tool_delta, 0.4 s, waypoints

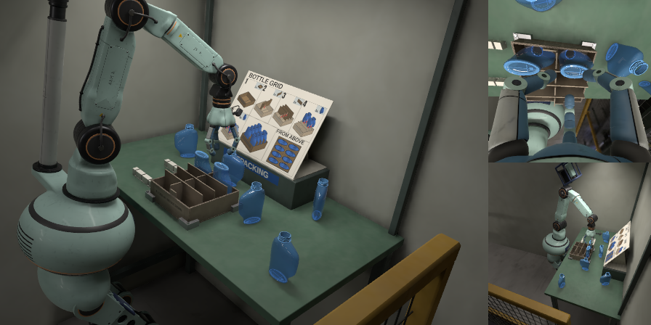R -19 610 1367, 5 100 -8, 34 -9 -94, 48, tips 0 -32 146, 27 16 146, -28 16 146. Base. Camera 805, 4 43 90, 99 -10 0

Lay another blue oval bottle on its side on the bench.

R496409439497505470501t500500500i501500500m500500500 B500500500
